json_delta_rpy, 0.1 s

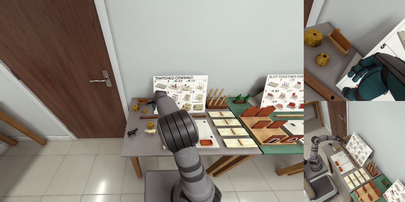R 551 130 107, -4 7 -100, 100 1 -4, 20, tips 13 23 104, 20 56 105, 5 56 105. Base. Camera 23 158 661, 74 -2 -68, -2 -100 0

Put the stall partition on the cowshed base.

{"arm": {"position": {"x": 24.3, "y": 14.2, "z": 1.1}, "rotation": {"roll": -1.0, "pitch": -1.3, "yaw": -0.3}, "grip": 0.27, "thumb": {"thumb_x": 0.1, "thumb_y": -2.1, "thumb_z": 1.1}, "middle": {"middle_x": 0.0, "middle_y": 1.0, "middle_z": 0.3}}}
